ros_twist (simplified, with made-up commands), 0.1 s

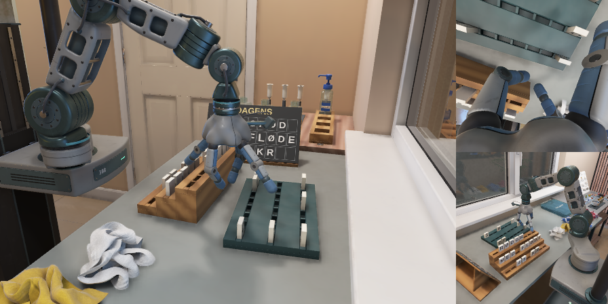R 548 -86 120, 0 1 -100, -44 -90 -1, 18, tips 0 -19 157, 124 0 138, 0 18 157, -124 0 138. Base. Camera 718 -806 449, -21 92 -33, 97 23 1

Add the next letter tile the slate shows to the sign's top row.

twist: {linear: {x: 0.081, y: -0.106, z: -0.057}, angular: {x: -0.03, y: 0.01, z: -1.55}}
gripper: {position: 0.018}
thumb: {thumb_x: 0.000, thumb_y: 0.000, thumb_z: 0.000}
index: {index_x: 0.000, index_y: 0.000, index_z: 0.000}
middle: {middle_x: 0.000, middle_y: 0.000, middle_z: 0.000}
ring: {ring_x: 0.000, ring_y: 0.000, ring_z: 0.000}
cmd_vel: {linear: {x: 0.000, y: 0.000}, angular: {z: 0.00}}
